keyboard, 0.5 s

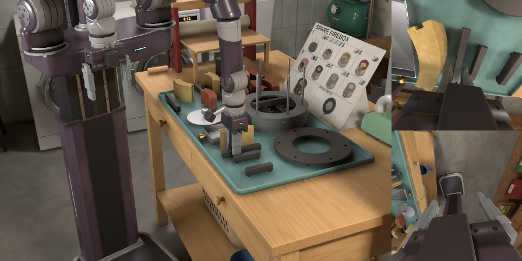R -250 489 1244, 0 100 0, -81 0 -58, 94. L 89 753 1379, 0 100 0, 35 0 -94, 24. Base. Camera 792, -2 45 90, 100 4 0

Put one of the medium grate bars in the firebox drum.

L> d1 r4 w1 x24
